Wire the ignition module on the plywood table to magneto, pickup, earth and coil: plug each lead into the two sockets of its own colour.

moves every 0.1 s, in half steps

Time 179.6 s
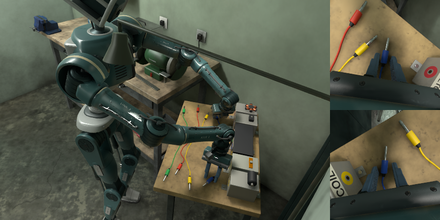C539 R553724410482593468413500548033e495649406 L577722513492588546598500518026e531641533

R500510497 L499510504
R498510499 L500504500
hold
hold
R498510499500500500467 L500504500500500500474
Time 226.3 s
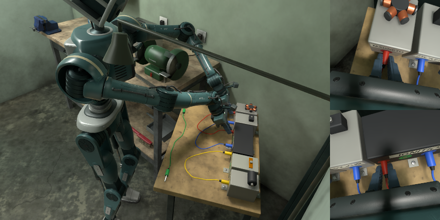C539 R587716477554583485476498403013e504640441 L598716516554583486474500403013e531626572

R501500498
R500500500
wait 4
R498500503
hold
hold
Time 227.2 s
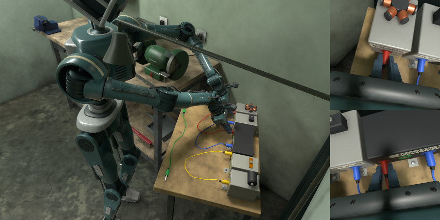C539 R587716477554583485476498403013e504640441 L598716516554583486474500403013e531626573

R498500503502498501512 L497500500500500500513
hold
L500500500
hold
hold
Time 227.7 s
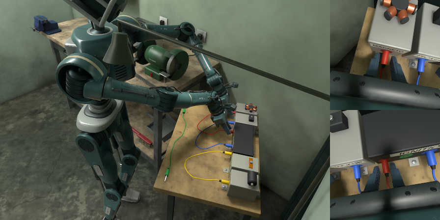C539 R586716477554583486477499403025e504640441 L598716516554583486474500403026e531626573

R501500498
R500496500 L499496502
R494488501 L494490501
R486476502500504500500e508474486 L486478505500496500500
R476466504500508500500 L478466506500492500500
